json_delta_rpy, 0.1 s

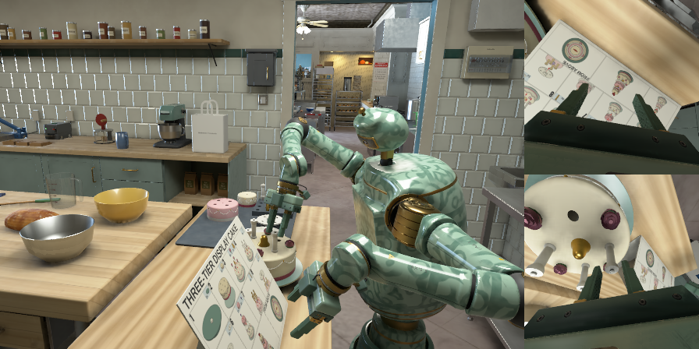R 438 58 180, 25 29 -92, -76 65 -1, 36. L 401 402 134, 51 -28 -81, -3 94 -34, 80. Base. Camera 473 1105 637, 1 -97 -26, -100 -1 1

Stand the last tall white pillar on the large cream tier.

{"right": {"position": {"x": 0.0, "y": -5.6, "z": 7.6}}}
